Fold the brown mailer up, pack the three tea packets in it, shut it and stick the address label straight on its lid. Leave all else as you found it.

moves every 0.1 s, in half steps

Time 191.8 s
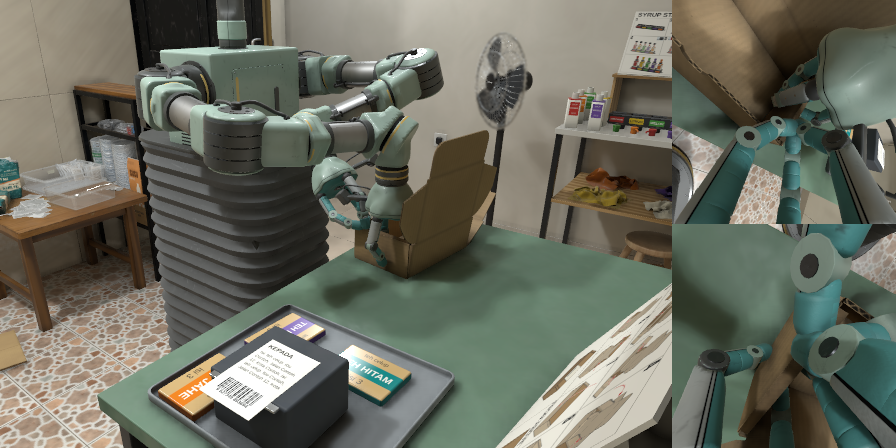C523 R527609474503600501569497573006t500477644i505497647m495497647e464546440 L512597484547566441541425449013t500517650i507514641m494509643e545532542

L508530502
L508516498
L508502495
L510488493
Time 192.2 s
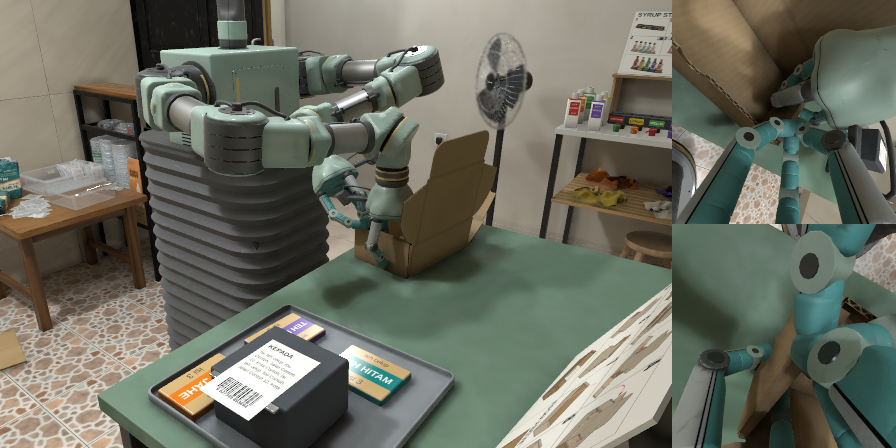C523 R527609474503600501569497572006t500477644i505497648m495497647e464546440 L512596483546568443543427447007t500514649i507511642m496506644e545531543

L511476491i460507466
L511468491t500459470i460509465
L508470493
L500478494i461512464
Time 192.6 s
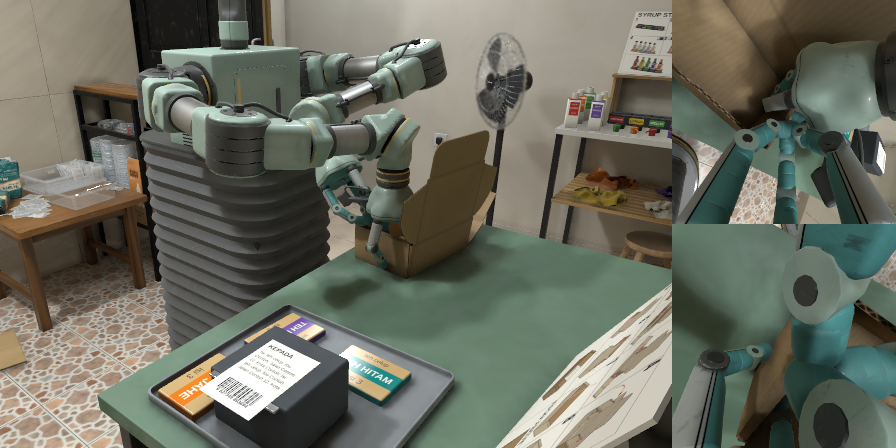C523 R527610474502600502569497572006t500477644i505497648m495497647e464546440 L513593482545570445544429445001t500512649i506507643m497503644e545527544

L498498498
L498512502
L498524506e504528498
L498528508t500463473i463510468m531514468e504532498
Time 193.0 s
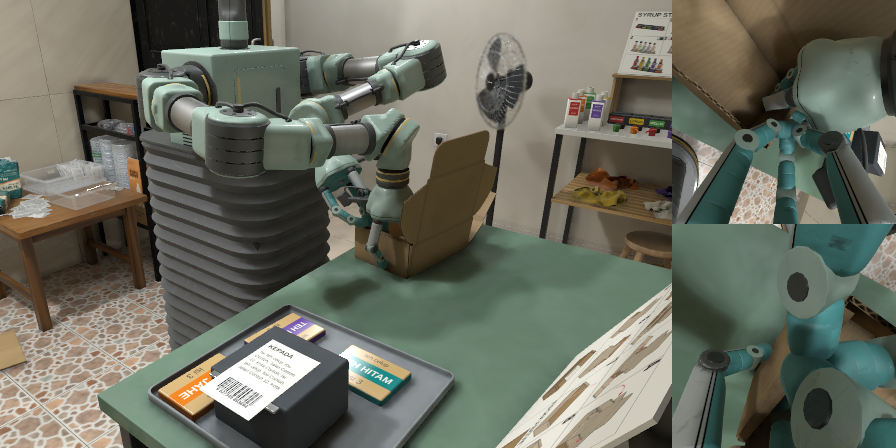C523 R527610474503600502569497572006t500477644i505497648m495497647e464546440 L513594481545570445544429445001t500512649i506507643m497503644e545527543

L497530510t500469479i469507476m526511476e504532498
L497530510t500475485i475503484m519507484e502532498
L497536512t500481489i483498491m512503491
L495542514t500487494i490493498m504498498
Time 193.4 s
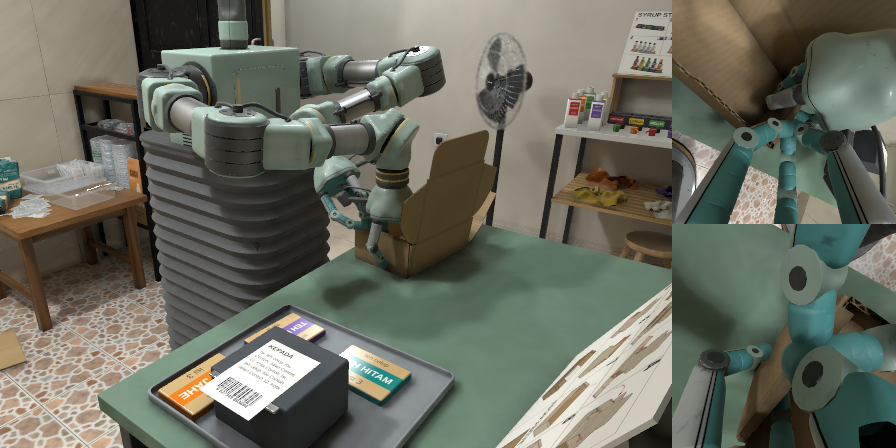C523 R527610474503600501569497572006t500477644i505497648m495497647e464546440 L513596482546568443543427447005t500514649i507510641m496504643e545531543

L497540514t500491496i495488502m499495501
Li496486503
Lt500476488i481493493m514502492
Lt500463477i468500479m527510477
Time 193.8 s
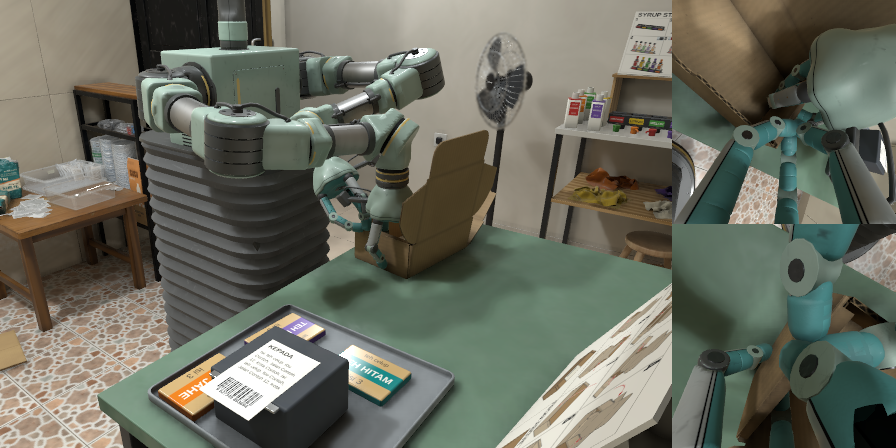C523 R527610474503600502569497572006t500477644i505497648m495497647e464546440 L512597482546568443542426447009t500516650i507513640m497505642e545532542

R498516502 Lt500457469i462504469m534513466
Lt500459472i463503473m531511471
L501526510t500459471i462503471m531511470
R498514502 L503504508t500458470i461504470m532512469
R498510502 L507480510t500457470i460504469m532512468
R498506502 L510464525i460505468m533512467
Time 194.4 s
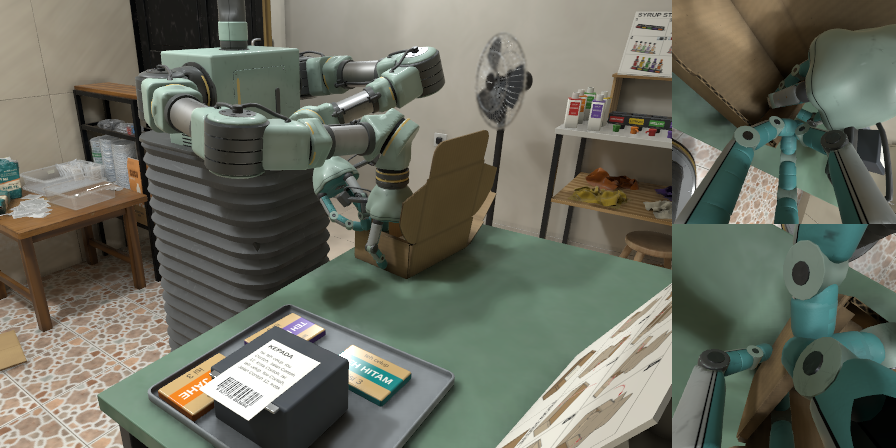C523 R527610474503600502569497573006t500478644i505497648m495497648e464546440 L512596482546569444543427446005t500514649i507511642m497504643e545530543

R498504502 L515450543t500459470i459508466m533514466
R496502502m528489479 L526436566t500461471
L531432578i460510465m525518470
L526448564
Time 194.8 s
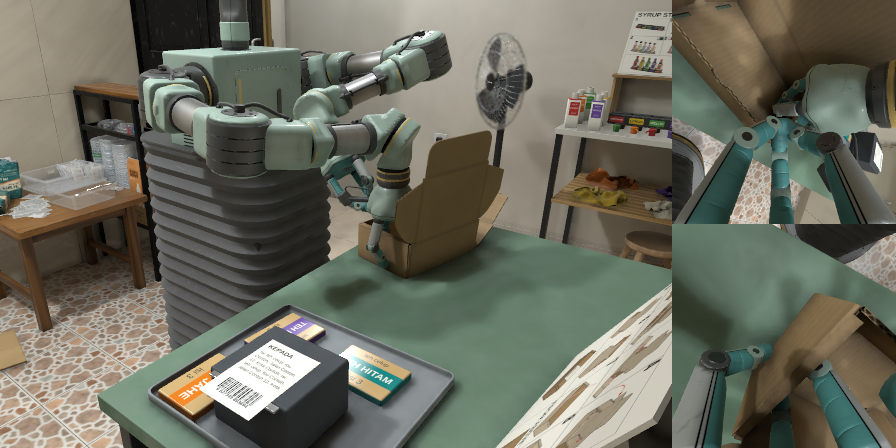C523 R527610475503600502569497572005t500478644i504498648m495498648e464546440 L516588490545570445544429446003t500502645i509512643m511498638e549521550

Lt500472477m518519475
Lt500486488i471500476m506521486
Lt500497499i482494492m495516500
Lt500518512i505479511m473504517
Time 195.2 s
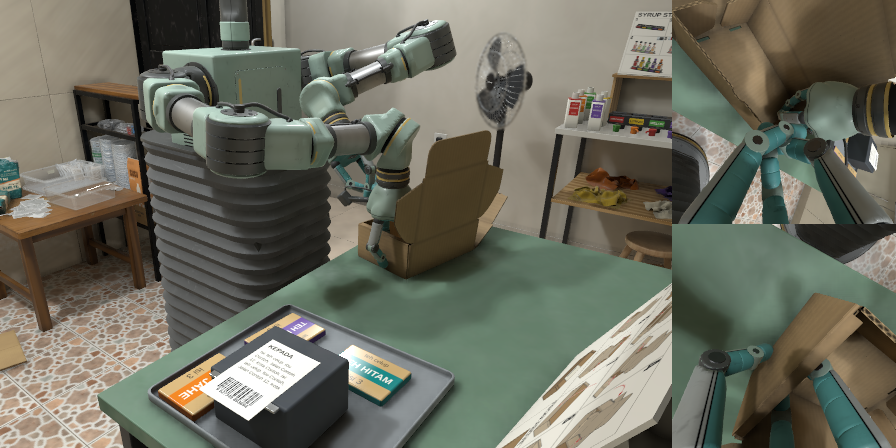C523 R527610475503600502569497572005t500478644i504498648m495498648e464546440 L518585495544570445544429446021t500486636i499518637m523494630e551517554

Li504480509m473504515
hold
Lt500510505m481504508
L500500504
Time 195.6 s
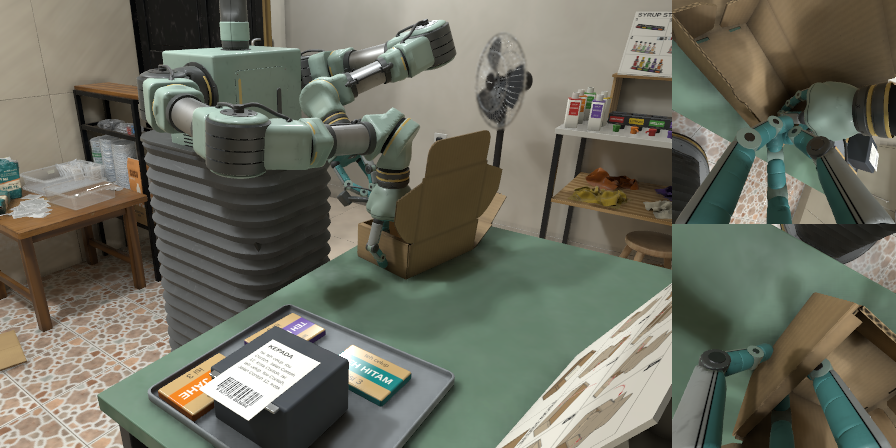C523 R527610475503600502569497572005t500478644i504498648m495498648e464546440 L518585495545570445544429445003t500499645i511510647m511494639e551517554

hold
Li493489501m484502507
hold
hold
Li493491500
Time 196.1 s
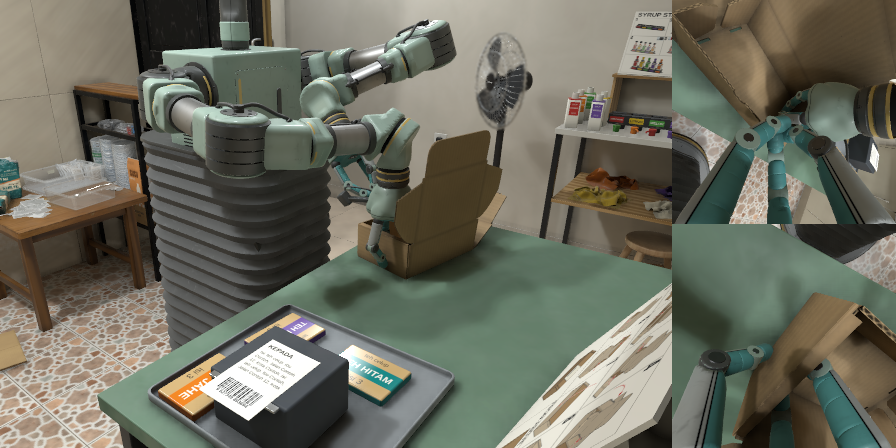C523 R527610475503600502569497572005t500478644i504498648m495498648e464546440 L518585495545570445544429445001t500501646i512507648m509494640e551517554

hold
hold
Lm487503505
hold
Li492492499m489503505
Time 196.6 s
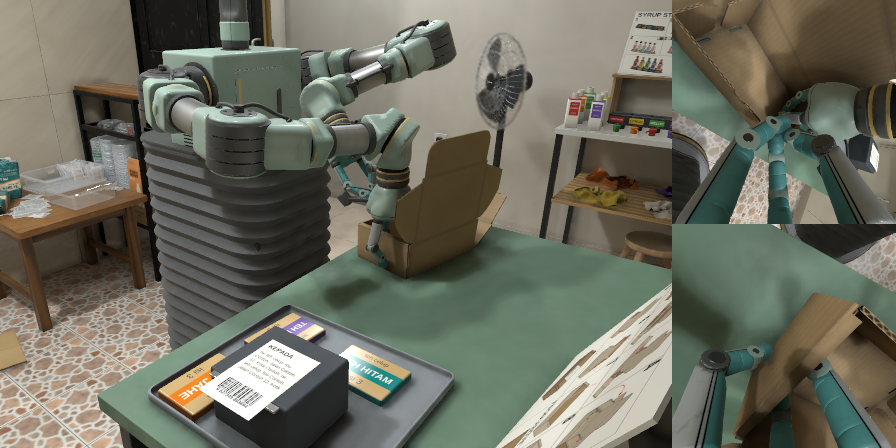C523 R527610475503600502569497572005t500478644i504498648m495498648e464546440 L518585495545570445544429445001t500502646i512507648m507493640e551517554

L500498502500498502500t500502501i493495499m491501505
L525496518501484514500t500508502i498492500m486499505e526512536
L556494538500464532500t500521502i510485501m474491506e549514579
L585494555501446548500t500530502i521479500m464485505e567518618
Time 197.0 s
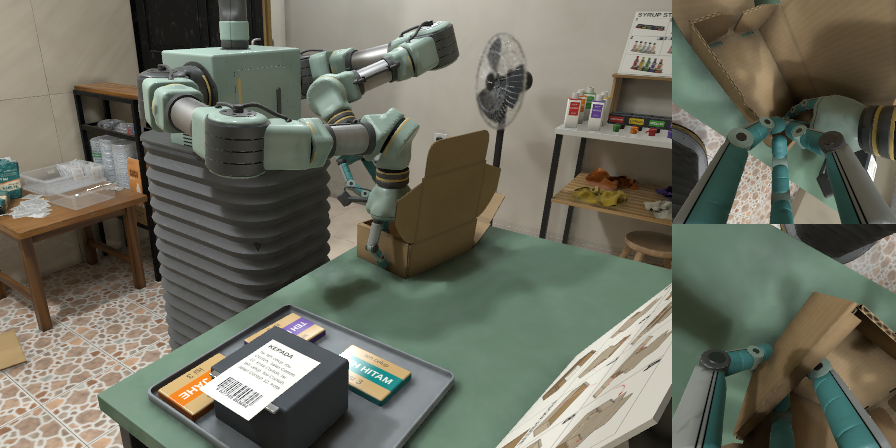C523 R527610475503600502569496573005t500478644i504498648m495498648e464546440 L523585498543575450556434450015t500516648i516497649m490489645e553518558

L600492566499438556500t500527499i520481499m470488501
L604492571500434558500t500517499i514487499m481494500
L606492571500434560500t500508499i506493499m491498500
L606492571500432560500
